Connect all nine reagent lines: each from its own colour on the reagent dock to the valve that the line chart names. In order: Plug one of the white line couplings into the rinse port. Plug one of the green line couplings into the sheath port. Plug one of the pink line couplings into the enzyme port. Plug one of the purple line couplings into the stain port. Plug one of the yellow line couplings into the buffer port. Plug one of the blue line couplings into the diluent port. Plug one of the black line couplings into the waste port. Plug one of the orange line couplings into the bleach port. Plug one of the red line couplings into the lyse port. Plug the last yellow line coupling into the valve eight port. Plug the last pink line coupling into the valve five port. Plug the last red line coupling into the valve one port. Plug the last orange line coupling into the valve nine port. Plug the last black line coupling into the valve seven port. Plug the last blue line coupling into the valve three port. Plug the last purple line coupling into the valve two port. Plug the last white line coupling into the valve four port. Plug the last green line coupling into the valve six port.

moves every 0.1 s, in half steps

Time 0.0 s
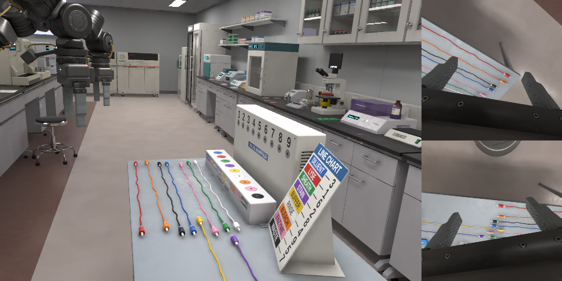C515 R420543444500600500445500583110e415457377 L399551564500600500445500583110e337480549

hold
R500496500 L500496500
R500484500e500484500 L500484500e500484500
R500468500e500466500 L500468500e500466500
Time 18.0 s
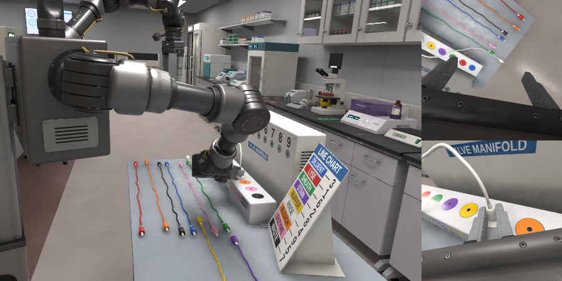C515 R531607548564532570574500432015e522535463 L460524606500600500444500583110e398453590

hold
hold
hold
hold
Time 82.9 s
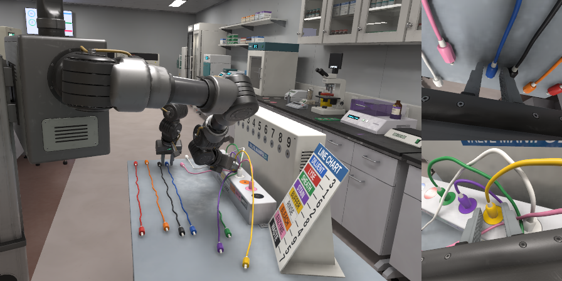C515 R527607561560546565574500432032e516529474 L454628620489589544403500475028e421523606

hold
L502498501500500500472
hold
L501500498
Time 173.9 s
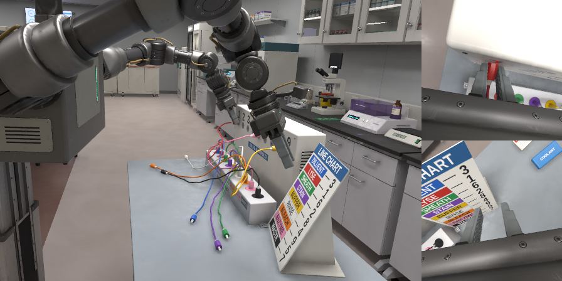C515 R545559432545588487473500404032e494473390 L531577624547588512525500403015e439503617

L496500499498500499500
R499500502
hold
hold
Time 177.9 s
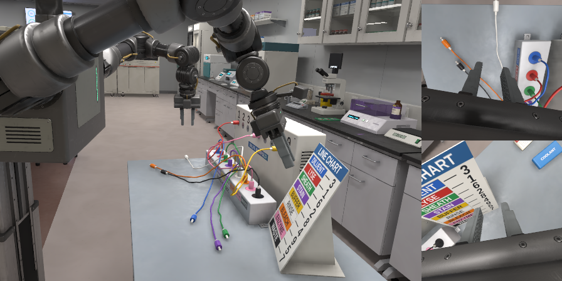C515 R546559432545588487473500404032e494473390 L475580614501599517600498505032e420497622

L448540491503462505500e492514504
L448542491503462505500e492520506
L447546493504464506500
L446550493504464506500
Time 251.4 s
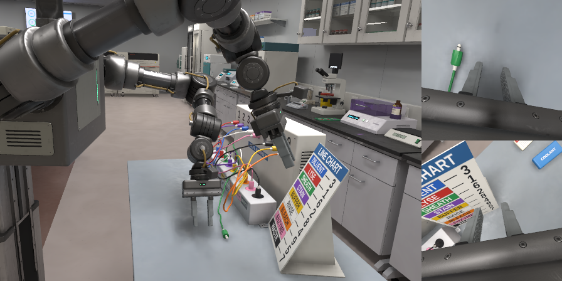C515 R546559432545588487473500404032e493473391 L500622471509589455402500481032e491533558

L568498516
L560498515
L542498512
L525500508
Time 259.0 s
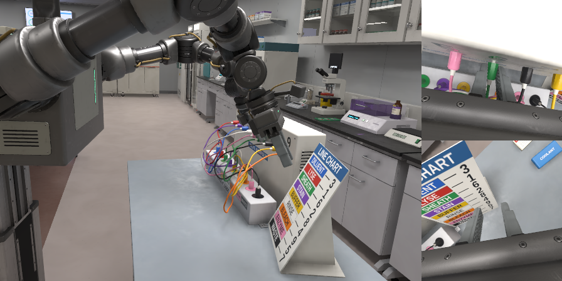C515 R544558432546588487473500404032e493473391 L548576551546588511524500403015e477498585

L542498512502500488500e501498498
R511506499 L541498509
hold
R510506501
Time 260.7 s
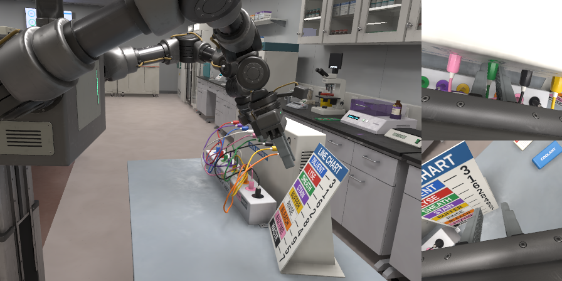C515 R546559432545588487473500404032e493473390 L549577552546588512525500403016e477497585

hold
hold
L500498500
hold
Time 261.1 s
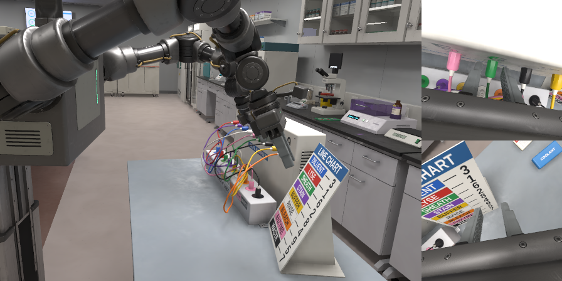C515 R545559432545588487473500404032e493473390 L549576551546588512524500403032e476497585

hold
hold
hold
L494490498
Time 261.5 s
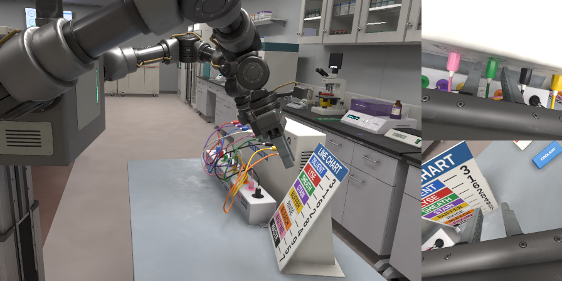C515 R546559432545588487473500404032e493473390 L549576551546588512524500403032e476497585

L488480498
L480466496
L471452493
L456442488
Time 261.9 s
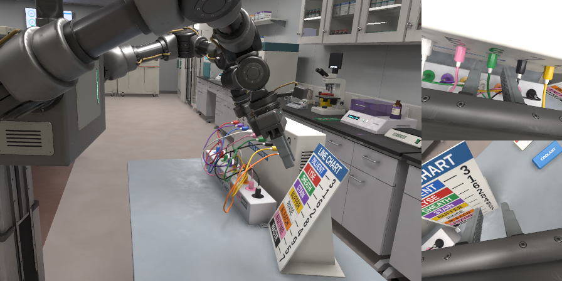C515 R546559432545588487473500404032e493473390 L544568550546588511524500403032e474493586

L442436483e471440505
L432438482e466426501
L426440482e461420498
L428448483e463432496
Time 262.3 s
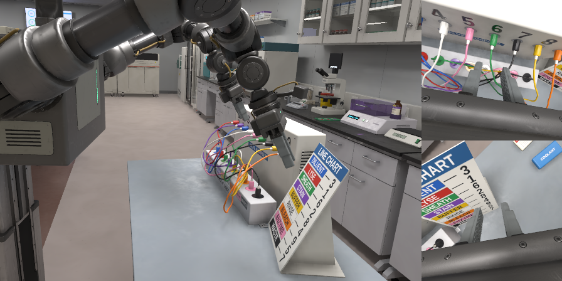C515 R546559432545588487473500404032e493473390 L529555546547588512524500403032e467479587

L436458483e466442495
L455472490e473456493
L473484493e482468492
L489492496
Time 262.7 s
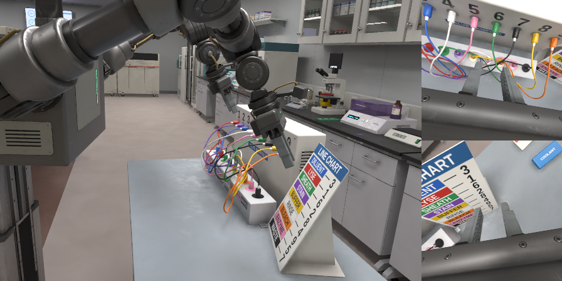C515 R545559432545588487473500404032e493473390 L520549544547588512524500403032e461469586

hold
L500500500
hold
hold
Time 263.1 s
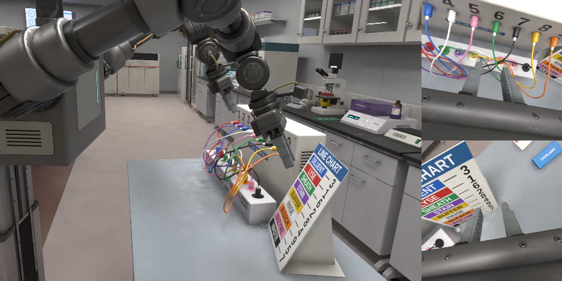C515 R546559432545588487473500404032e493473390 L520549544546588512524500403032e461468586

hold
hold
hold
hold
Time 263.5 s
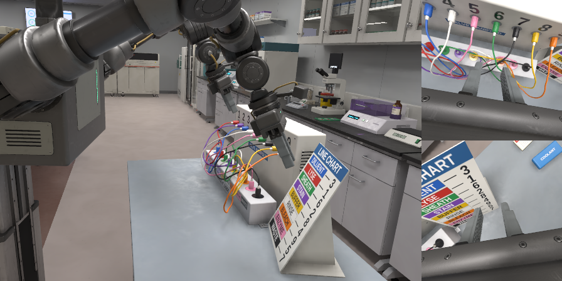C515 R546559432545588487473500404032e493473390 L520549544546588512524500403032e461468586

done
